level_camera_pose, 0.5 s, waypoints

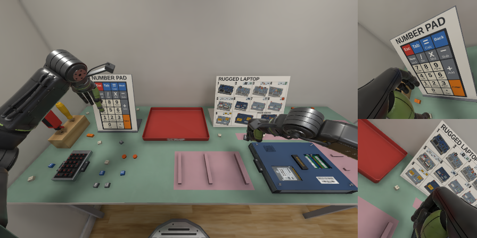R 303 410 325, 0 100 -1, 1 1 100, 0, tips 21 44 80, 17 46 124, 6 43 75, -10 41 66, -23 39 59. L -348 308 431, 0 100 -1, 56 0 -83, 59, tips 15 -13 125, 21 -86 125, 4 -88 125, -13 -84 122, -28 -85 110. Base. Head 0 42. Camera 1319, 0 67 74, 100 0 0
R576603331500600499501501600000t500500500i500500500m500500500r500500500l500500500 L413577358500600499556500417059t500500500i500500500m500500500r500500500l500500500 B500500500 E500500

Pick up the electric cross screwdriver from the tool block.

R576603331499600499501501600000t500500501i500502501r500499501l500500501 L389567356500600499588499453053t500499500i500504500m500505499r500501500l500501500
